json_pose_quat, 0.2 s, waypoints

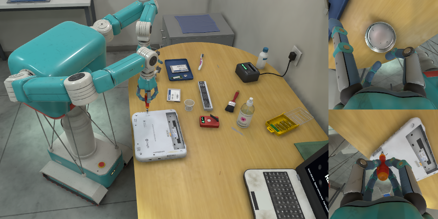R 480 17 877, 1 -1 -100, 63 -78 1, 17, tips 0 -16 122, 14 0 122, 0 14 122, -16 0 122. L 312 288 838, 0 0 -100, 58 -82 0, 17, tips 0 15 111, 93 0 111, 0 -15 112, -96 0 108. Base. Camera 921 -764 1674, -30 65 -69, 90 44 3
{"right": {"position": [0.480, 0.017, 0.877], "rotation": [0.007, 0.943, 0.334, 0.000], "gripper": 0.017, "thumb": [0.000, -0.016, 0.122], "index": [0.014, 0.000, 0.122], "middle": [0.000, 0.014, 0.122], "ring": [-0.016, 0.000, 0.122]}, "left": {"position": [0.312, 0.288, 0.838], "rotation": [0.001, -0.953, -0.302, 0.001], "gripper": 0.017, "thumb": [0.000, 0.015, 0.111], "index": [0.093, 0.000, 0.111], "middle": [0.000, -0.015, 0.112], "ring": [-0.096, 0.000, 0.108]}, "base": [0.000, 0.000, 0.000]}

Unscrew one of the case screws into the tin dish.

{"right": {"position": [0.480, 0.018, 0.873], "rotation": [0.007, 0.823, 0.568, 0.002], "gripper": 0.002, "thumb": [0.000, 0.014, 0.099], "index": [-0.025, 0.007, 0.088], "middle": [0.005, -0.024, 0.087], "ring": [0.022, 0.007, 0.089]}, "left": {"position": [0.313, 0.288, 0.837], "index": [0.096, 0.000, 0.108], "middle": [0.000, -0.015, 0.111], "ring": [-0.097, 0.000, 0.108]}}
